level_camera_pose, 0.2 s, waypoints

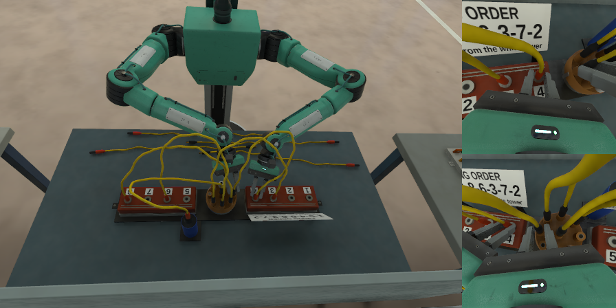R 66 824 425, 23 74 -63, -94 0 -34, 22. L 159 856 425, -19 71 -68, -97 -2 26, 22. Base. Camera 945, 6 81 58, 100 -7 0
R516706356523574437406500466022 L540714356481571432403498526022 B500500500

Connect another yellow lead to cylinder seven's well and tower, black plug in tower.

R516706356523574437406500466029 L540714356481571432403498526029
